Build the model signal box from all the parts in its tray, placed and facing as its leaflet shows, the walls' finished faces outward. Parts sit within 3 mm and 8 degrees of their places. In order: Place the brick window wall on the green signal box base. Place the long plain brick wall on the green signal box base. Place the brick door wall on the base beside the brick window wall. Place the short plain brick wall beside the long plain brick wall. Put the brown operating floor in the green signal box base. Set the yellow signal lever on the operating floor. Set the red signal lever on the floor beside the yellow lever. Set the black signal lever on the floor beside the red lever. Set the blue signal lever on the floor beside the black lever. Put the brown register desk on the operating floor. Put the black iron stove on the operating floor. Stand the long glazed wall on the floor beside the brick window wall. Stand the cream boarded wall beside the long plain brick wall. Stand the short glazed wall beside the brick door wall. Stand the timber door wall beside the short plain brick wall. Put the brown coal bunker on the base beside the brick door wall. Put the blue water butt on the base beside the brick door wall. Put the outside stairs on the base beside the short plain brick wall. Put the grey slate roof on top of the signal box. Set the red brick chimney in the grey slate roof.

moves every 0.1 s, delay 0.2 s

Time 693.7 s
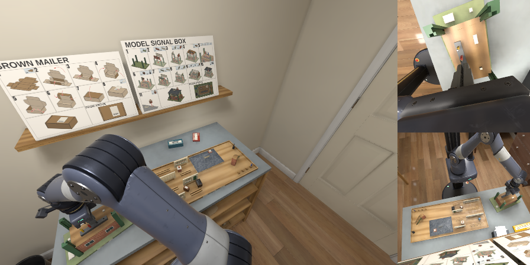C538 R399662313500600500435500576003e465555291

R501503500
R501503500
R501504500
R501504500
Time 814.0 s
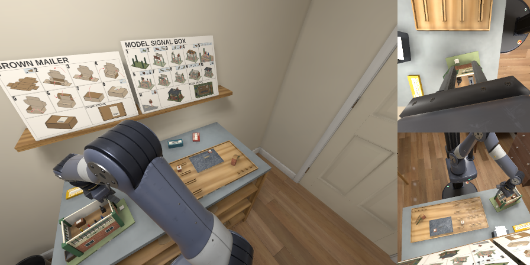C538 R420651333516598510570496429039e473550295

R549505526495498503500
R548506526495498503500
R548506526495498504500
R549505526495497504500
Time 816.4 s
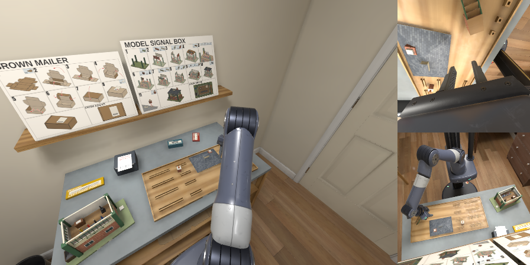C538 R545667399484595472584499447039e536567343

R531504516
R519502510500500501500
R509500505500500500500
R503500502
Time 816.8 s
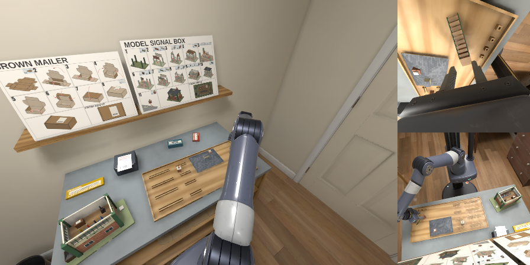C538 R560669408481594470585500448039e546582350

hold
R500499499
hold
hold
hold
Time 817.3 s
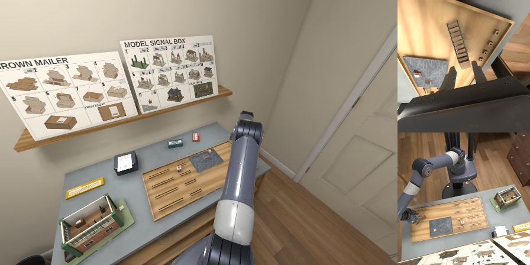C538 R562669409482593470585500448039e547585352

hold
hold
R499500498
hold
hold
R499499499
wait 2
R501502498500499501500
R502506498
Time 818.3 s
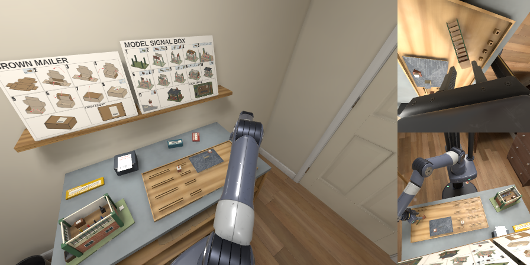C538 R562670409482593470585500448039e547585352

R502511498
R501513499
R500512498
R500509499
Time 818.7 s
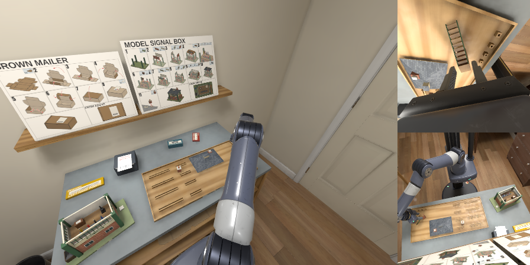C538 R562673408481593469586501448039e548586352

R500504499
hold
hold
hold
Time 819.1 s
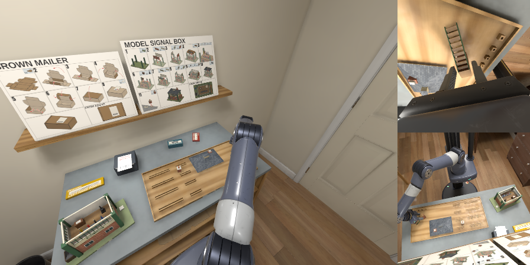C538 R562677408481593469586500448039e548588353

R499499499500500500492
hold
R500499499500500500492
R500499499500500500492
R500499499500500500492
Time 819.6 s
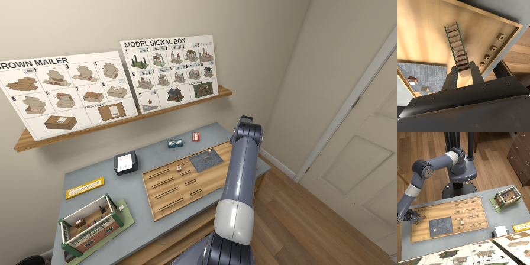C538 R562676408481593469586500448027e548588353

hold
R500499499501500500492
hold
hold
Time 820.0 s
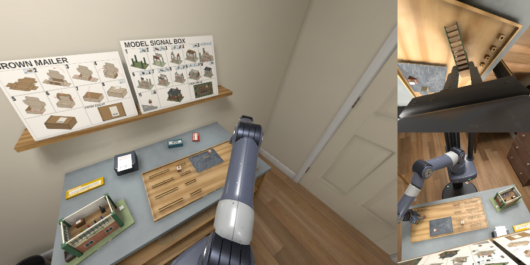C538 R562676408481593469586500448027e548588353

R500492499
R500486499
R500483499
R499483499
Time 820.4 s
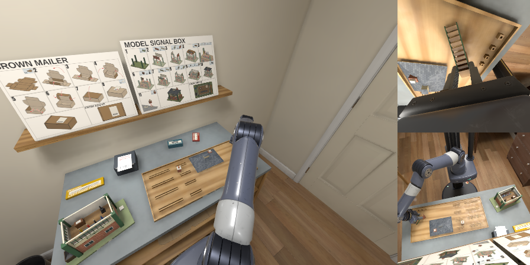C538 R562674408481593470586501448027e548587352

R497479498
R493475496
R487478493500499500500
R482483490500497501500
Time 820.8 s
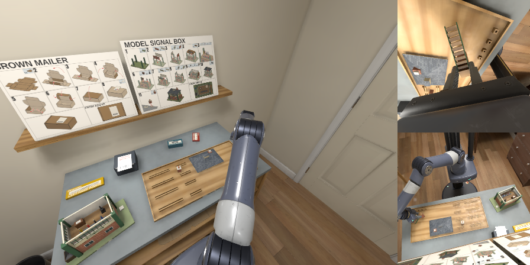C538 R562667408481593470586501448027e547583351

R483490491502491503500
R485495492505485506500
R477498487506480507500
R467499482507477508500
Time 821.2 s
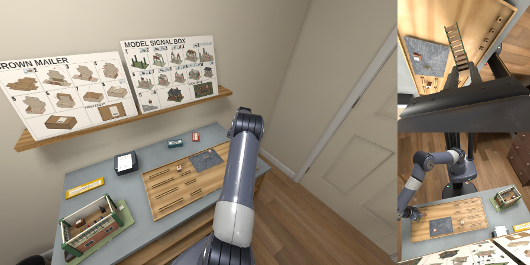C538 R555661405481594470590505457027e543575347

R459499479509473509500
R454500476511468510500
R452500475512465511500
R453500475513463511500
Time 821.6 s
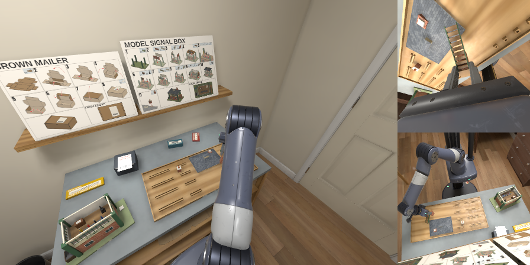C538 R540661397480595475598520494027e537565341

R454500476513462510500
R454499476514460510500
R455499477514459509500
R456500477514460509500
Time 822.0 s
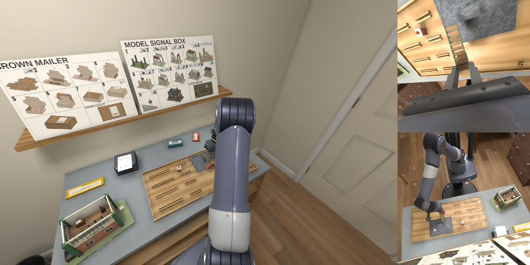C538 R519661387478596482581528551027e527554333

R457500478515460508500
R459500479515460507500
R458500479515459506500
R459500479515460505500
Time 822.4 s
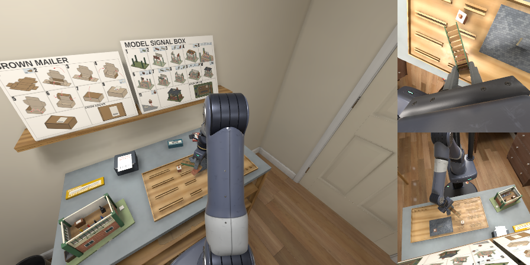C538 R500662378476596489533519592027e519548324

R459500479516460505500
R460499479516460504500
R459499479516460503500
R459500479516460502500
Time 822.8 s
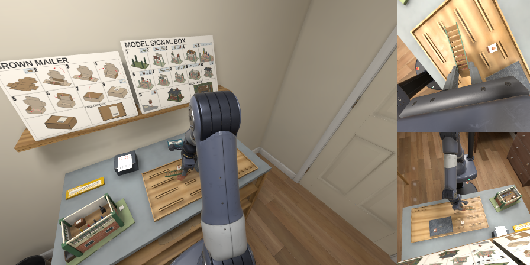C538 R482662370474596497473496596027e512544317

R458500479516460502500
R457500479516461501500
R456500478516461500500
R455500477517460500500
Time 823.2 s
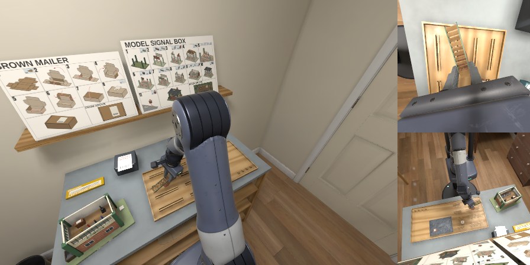C538 R463662361472596504425475561027e505542310

R454500476517461499500
R453500476517462498500
R452499476516464498500
R453499477515467497500
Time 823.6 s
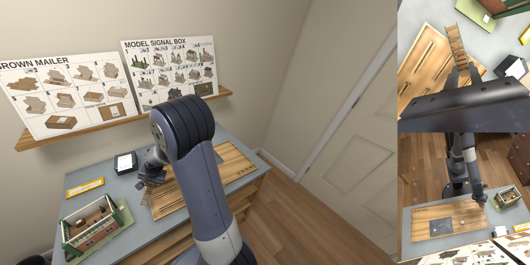C538 R443663351470595511405469502027e497542305

R457500478513471497500
R463500481511476498500
R475500487509481498500
R483501492507485498500
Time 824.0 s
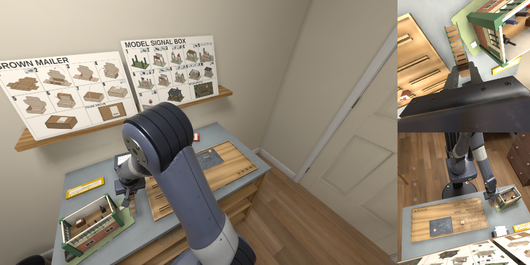C538 R424663342468593517414479453027e487543300

R486506493504491499500
R487512493
R491515494
R497514498
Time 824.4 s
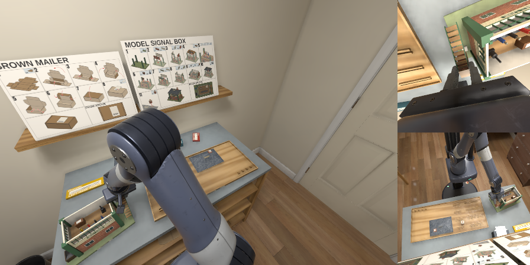C538 R415665338467593519424486436027e481546298

R500508499
R501503500
hold
hold
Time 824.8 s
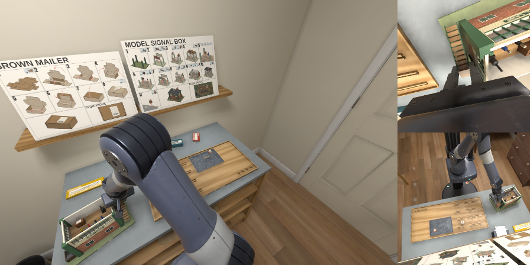C538 R413670337467593519424486436027e477549299

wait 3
R502499500
hold
R502499500
hold
hold
R501500500
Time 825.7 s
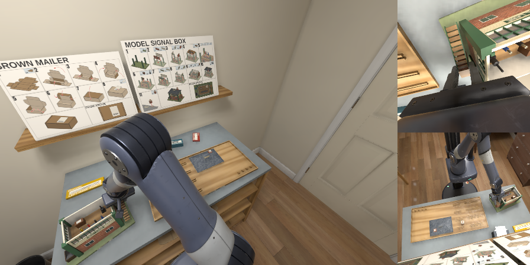C538 R414671337467593519424486436027e477549299

R500502500500500501500
R499503500
R500504499501499501500
R500503499
R501503499
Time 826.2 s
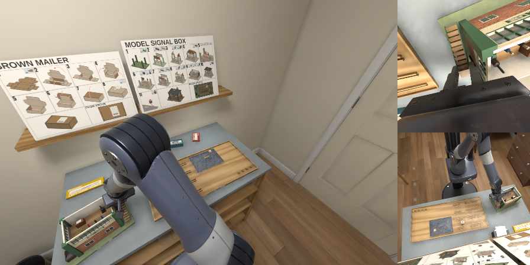C538 R413672337466592519424486436027e476549300

R500503500
R500503500
R501503499
hold
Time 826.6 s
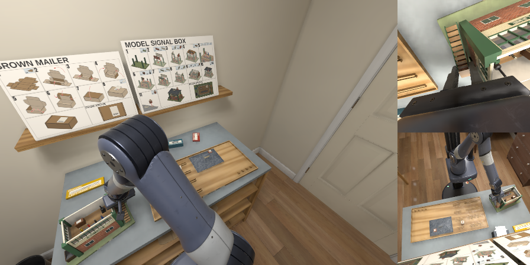C538 R413674337466592519425486435027e475550300

hold
R501500500500500500510
R501500500500500500504
hold
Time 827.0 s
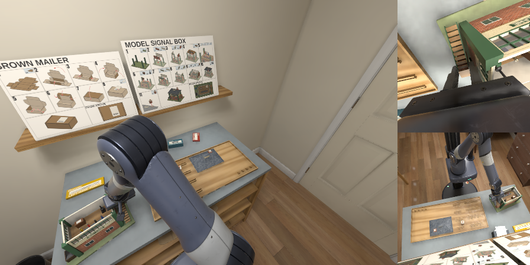C538 R413674336466592520425486435027e474551300

hold
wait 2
R501492500
R501485500
R501482500
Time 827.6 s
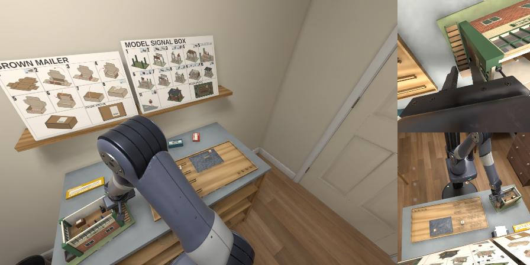C538 R413675336466592520425486435031e474551301

R503484501500501500504
R509488507499503500500
R517493513497505500500
R529497521495509500500
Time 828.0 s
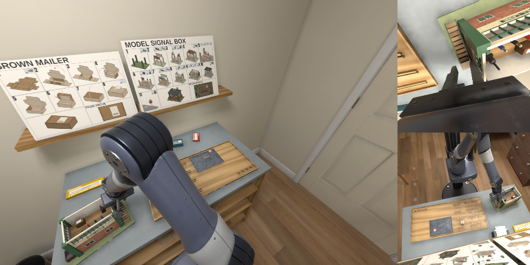C538 R413668337466592520425486436031e478548298

R539500528494513500500
R544502533493517500500
R545502534492519499500
R546502534491521499500
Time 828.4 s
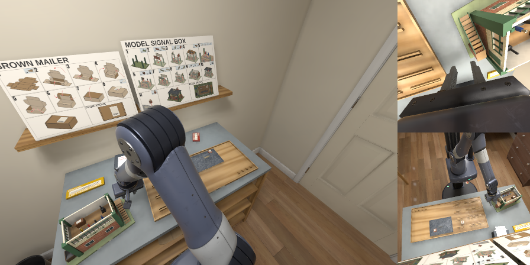C538 R424667345468593518417482447035e484546302

R546502534491522499500
R547502534492524498500
R547502534492525497500
R546502535492526497500
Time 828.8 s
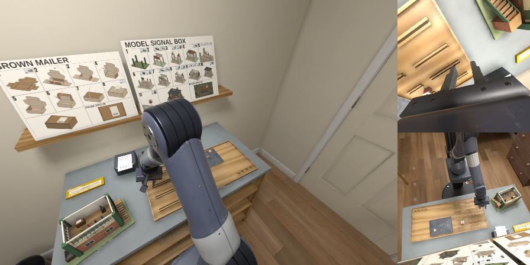C538 R444668360474595514405477477035e492546310

R546503534492526497500
R546502534493526497500
R546502534493525496500
R545502534494525496500
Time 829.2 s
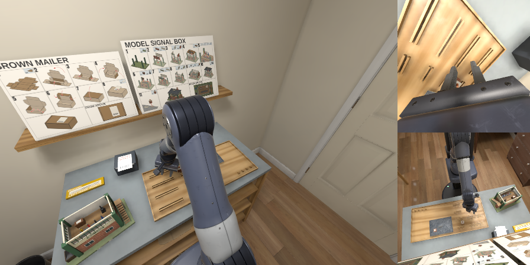C538 R464669374482598510404480517035e499548318

R546502534495525496500
R546502533495524496500
R545502534496524496500
R545502534497522496500
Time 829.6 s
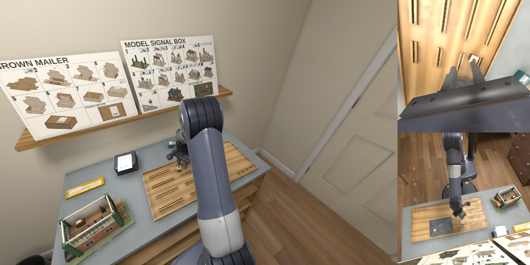C538 R484670389489599506416488553035e506552327

R545502533497520496500
R543502532497518496500
R539502529498515497500
R529501522500511498500
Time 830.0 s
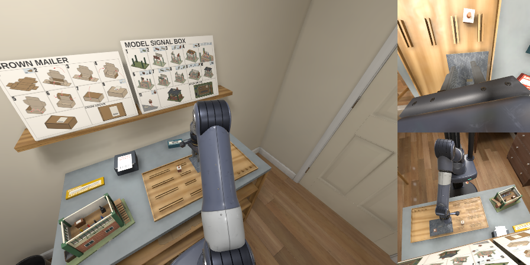C538 R504671403496600502438496579035e514559337

R519500514500506498500
R509499506500503499500
R503500502
hold
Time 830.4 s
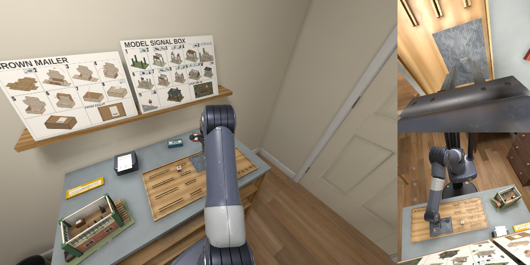C538 R517672413499600500452500588035e519565343

R500499499
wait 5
R499499499
hold
hold
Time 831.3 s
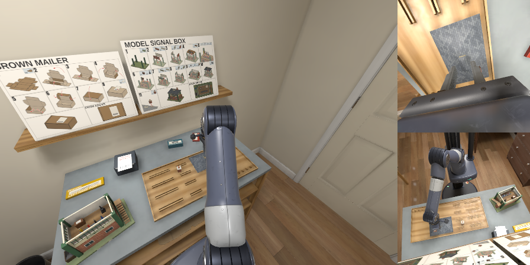C538 R518672414500600500453500589035e519566343

hold
R500501499
R500503499
R500504500
R501505500
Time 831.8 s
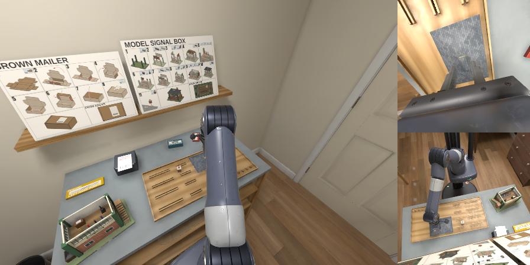C538 R517672414500600500453500589035e519566344

R501505500
R500505499
R500505499
R500505499
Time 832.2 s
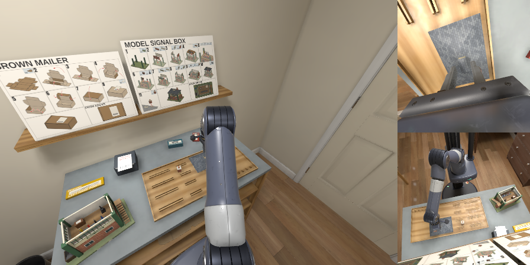C538 R517674414500600500453500589035e519567344

R501505499
R500505499
R500505499
R500503500
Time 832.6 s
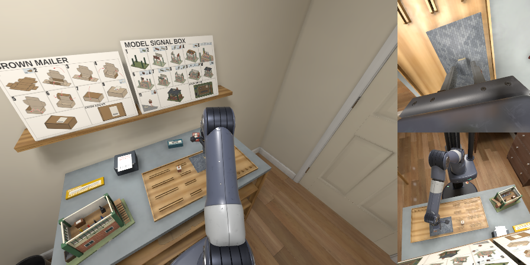C538 R517677414500600500453500589035e519568345

hold
hold
R500500499500500499495
hold
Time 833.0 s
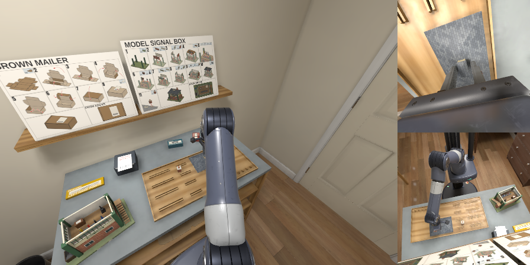C538 R517678414500600500453500589035e519569346

R500499499500500500495
hold
R501499499500500500495
hold
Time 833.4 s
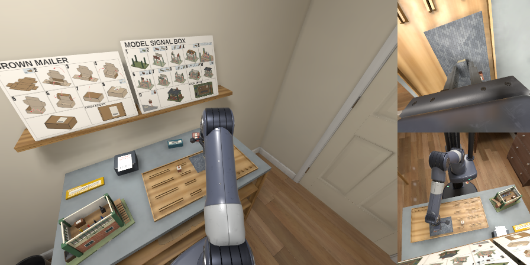C538 R517678414500600500454500589025e519569346

R500500499500500500495
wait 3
R500492499
R500485499
R500482499
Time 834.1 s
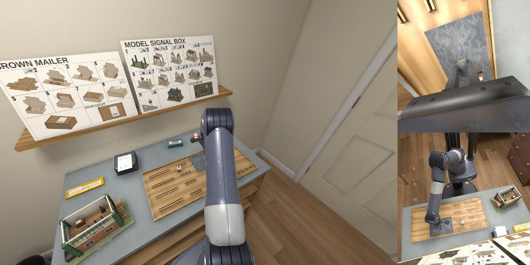C538 R517678414500600500454500589021e519569346

R499483498
R494485494
R487485489
R477486480500499500500
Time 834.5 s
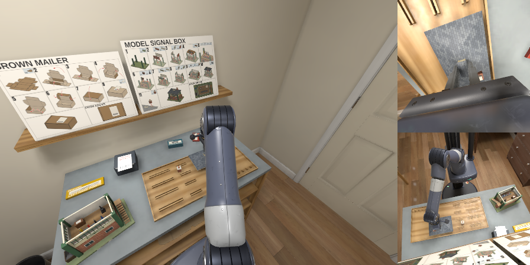C538 R517672413500600500454500589021e519566344

R468488472
R462488467500498500500
R460487466500498500500
R459487465500498500500
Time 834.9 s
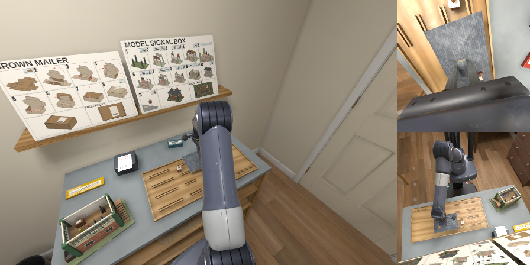C538 R505666404500600500453500588021e514559337

R459487465500497501500
R460487466500497501500
R460487466500498500500
R459487466500497500500
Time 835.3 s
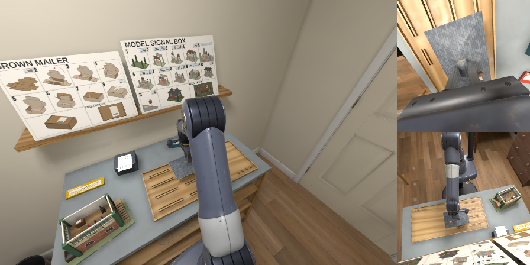C538 R487661390500600500449500586021e507551327

R459487466499497500500
R460487466499497501500
R459487466500497501500
R459487465500497500500
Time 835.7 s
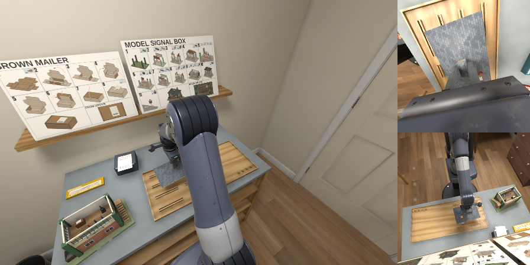C538 R469656376501600500446500584021e500546317

R459487465500497500500
R460488466
R461488467499498501500
R460487467499497501500
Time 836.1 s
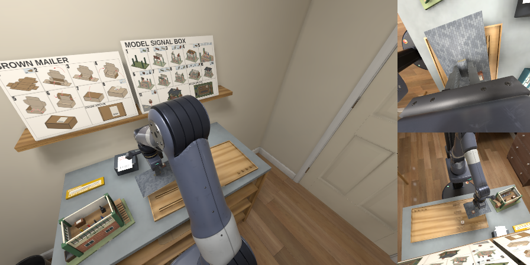C538 R451651361501600501442500582021e495543308

R459487467500497500500
R459487466500497500500
R459488466
R459488466500498501500
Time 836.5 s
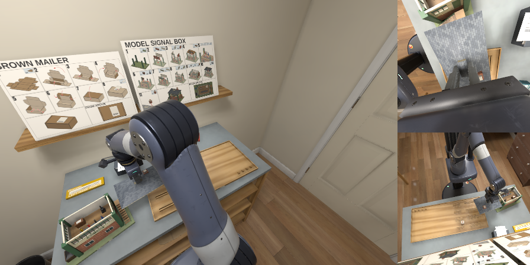C538 R433646347501600500439500579021e489543301

R460488467500497501500
R461487468
R463489469500498500500
R471497475
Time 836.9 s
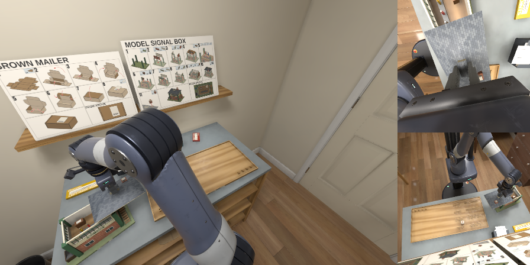C538 R415641332500600501436500577021e482544296

R479506482
R490512491499500501500
R497513496
R500508500
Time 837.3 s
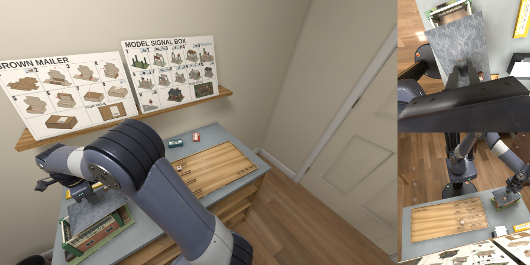C538 R403641323501600500435500576021e475548293

R501503500
hold
hold
R501499500
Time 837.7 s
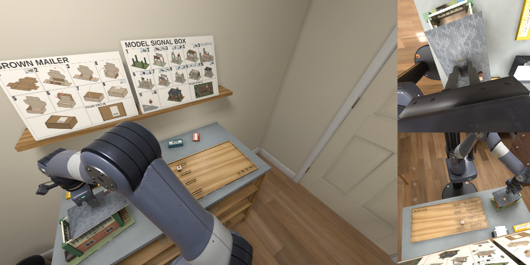C538 R403645322500600500435500576021e473549293

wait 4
R502499500
R503499501
hold
R501498500
hold
R500499499
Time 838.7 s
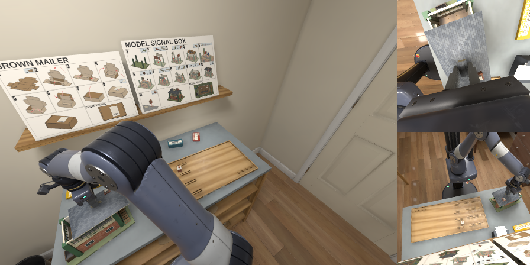C538 R403645323500600500435500576021e473549293

R497499496
R492499491
R486499486
R482499483
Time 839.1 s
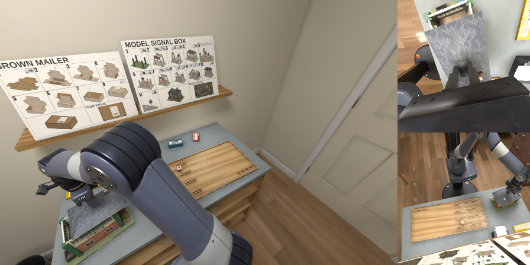C538 R402645322500600500435500576021e473549293

R486500486500499500500
R492501492
R497500497
hold
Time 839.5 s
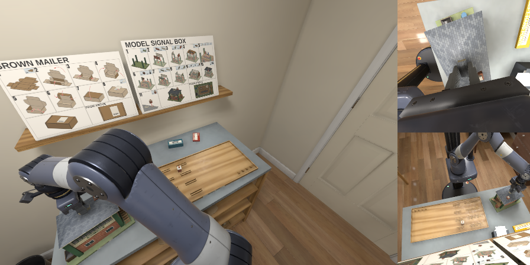C538 R396645316501600500435500576021e469552291

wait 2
R501500500
R501502500
R501503500
R502503500
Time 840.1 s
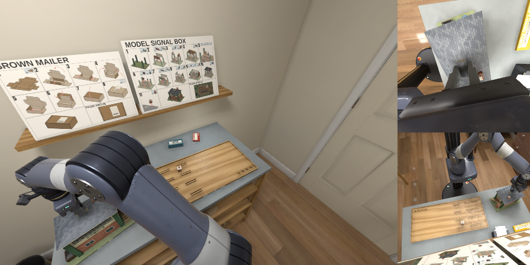C538 R394646315500600500435500576021e468552291

R502503500
R501502500
R501501500
hold
